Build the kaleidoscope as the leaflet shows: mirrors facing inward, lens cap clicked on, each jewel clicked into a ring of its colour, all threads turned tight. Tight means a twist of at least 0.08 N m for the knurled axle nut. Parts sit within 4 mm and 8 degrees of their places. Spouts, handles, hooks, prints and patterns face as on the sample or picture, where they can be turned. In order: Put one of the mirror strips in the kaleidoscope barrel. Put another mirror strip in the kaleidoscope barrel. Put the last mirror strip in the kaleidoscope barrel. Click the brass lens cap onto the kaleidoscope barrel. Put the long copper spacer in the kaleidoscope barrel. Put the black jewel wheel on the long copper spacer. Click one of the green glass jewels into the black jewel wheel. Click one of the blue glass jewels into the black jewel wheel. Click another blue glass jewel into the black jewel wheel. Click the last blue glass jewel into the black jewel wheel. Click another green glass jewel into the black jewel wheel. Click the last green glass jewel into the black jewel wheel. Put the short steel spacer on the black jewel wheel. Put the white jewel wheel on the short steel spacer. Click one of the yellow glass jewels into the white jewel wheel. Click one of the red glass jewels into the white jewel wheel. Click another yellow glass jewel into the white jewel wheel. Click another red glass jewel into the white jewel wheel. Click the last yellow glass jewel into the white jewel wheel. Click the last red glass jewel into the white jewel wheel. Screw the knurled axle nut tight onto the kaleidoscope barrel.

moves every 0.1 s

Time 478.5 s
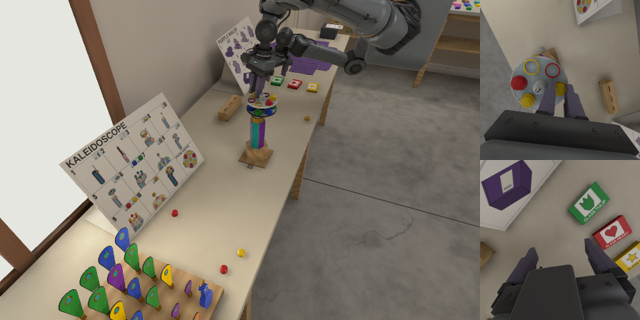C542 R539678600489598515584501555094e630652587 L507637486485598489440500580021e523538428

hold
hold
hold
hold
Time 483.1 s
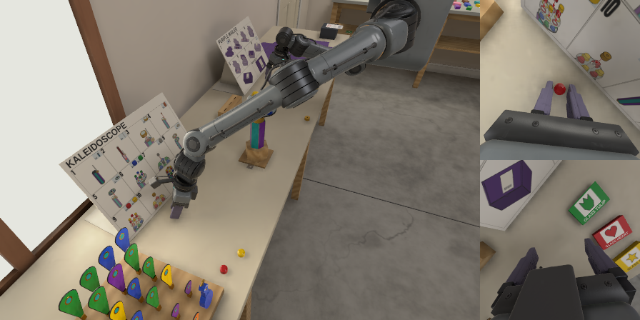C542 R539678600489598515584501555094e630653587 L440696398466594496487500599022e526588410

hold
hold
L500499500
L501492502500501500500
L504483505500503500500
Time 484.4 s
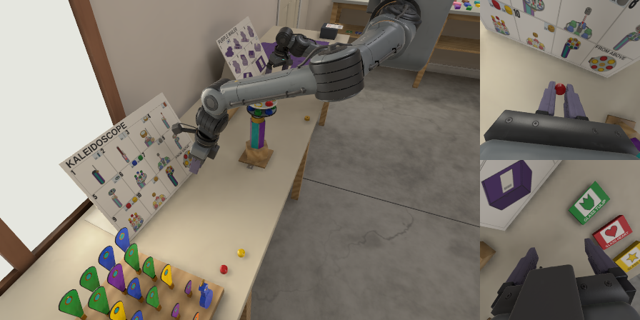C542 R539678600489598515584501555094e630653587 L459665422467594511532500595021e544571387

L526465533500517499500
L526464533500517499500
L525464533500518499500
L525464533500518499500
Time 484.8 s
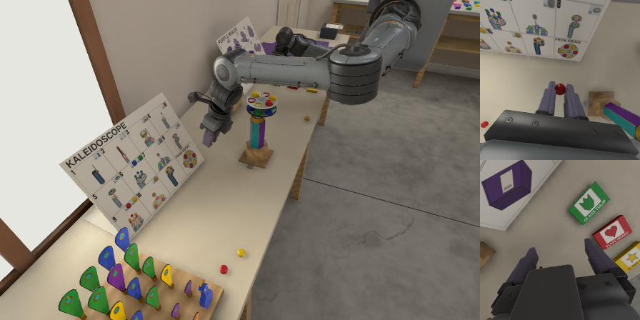C542 R539678600489598515584501555094e630653587 L470650436471594519555501583021e550569383

L526464533501518499500
L527466533501518499500
L529471535500518499500
L531476538500518499500e495489504
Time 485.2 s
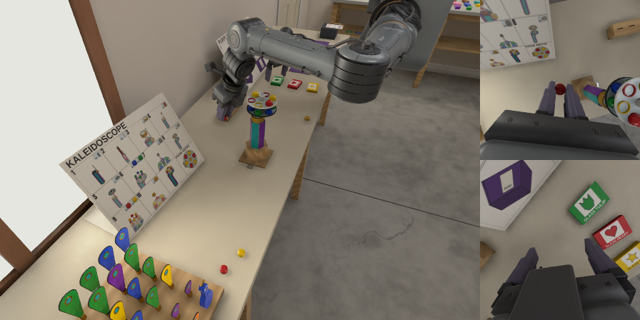C542 R539678600489598515584501555094e630653587 L482635451477594526576500565021e550567382

L533484541500518499500
L533491542500518500500
L533497541500517500500
L531499537501516499500
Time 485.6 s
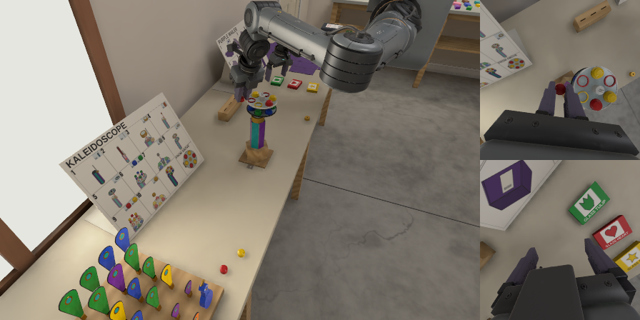C542 R539678600489598515584501555094e630652587 L495630467484594530589501546021e546563386

L523502527501512499500
L513505516500507499500
L506506508
hold
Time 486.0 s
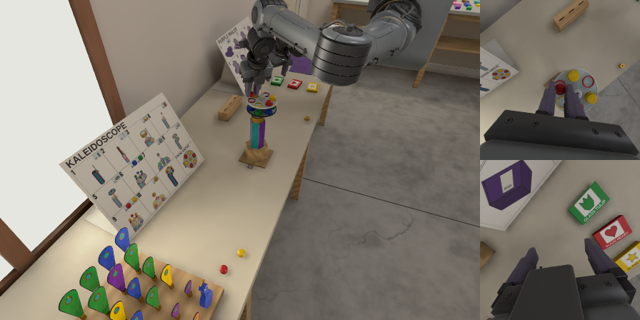C542 R539678600489598515584501555094e630652587 L504632477490594532595500531021e543562389

L500502500
hold
hold
hold
L500504500
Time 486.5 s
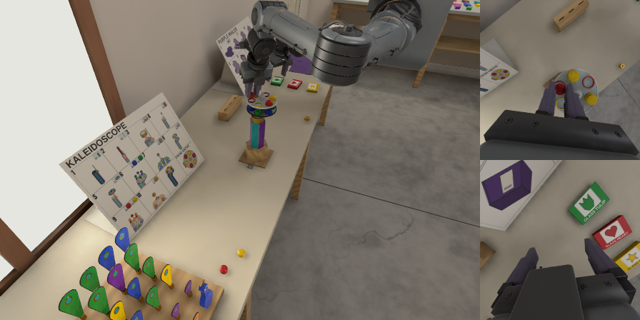C542 R539678600489598515584501555094e630652587 L504632477490594532595500531021e543562389

L500509500
L500510500
L500508500
L500507500
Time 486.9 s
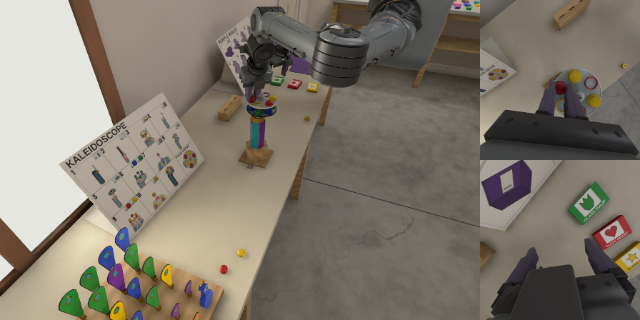C542 R539678600489598515584501555094e630652587 L504636477490594532595500531021e542563389

L501507499
L501506499
L502508499
hold
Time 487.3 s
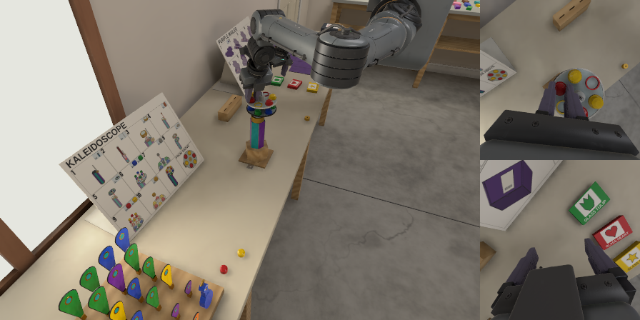C542 R539678600489598515584501555094e630652587 L504637477489594533595500531021e543564388

L502507499499500500500
hold
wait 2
L501503499
L501500500499500500510
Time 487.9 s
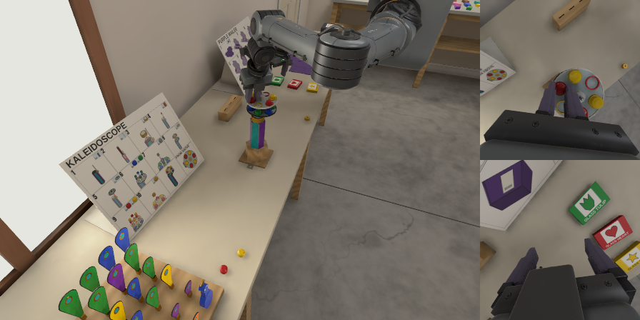C542 R539678600489598515584501555094e630652587 L504637477490594533595499531021e543564388

L500499500499500500509
hold
hold
hold
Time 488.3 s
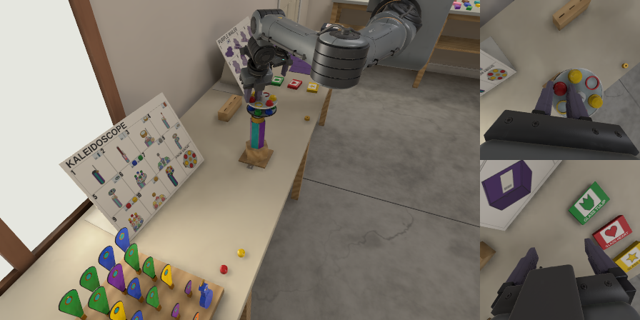C542 R539678600489598515584501555094e630652587 L504637477490594533595500531030e542564389

hold
L500498500
L500491499
L500485495500499500500
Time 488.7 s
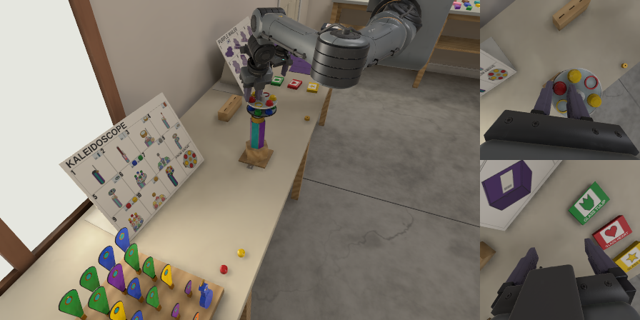C542 R539678600489598515584501555094e630652587 L504635477490594533595500531030e543563388

L498490479498495500500
L497500463497492499500
L496510454496491498500
L495519450496490498509
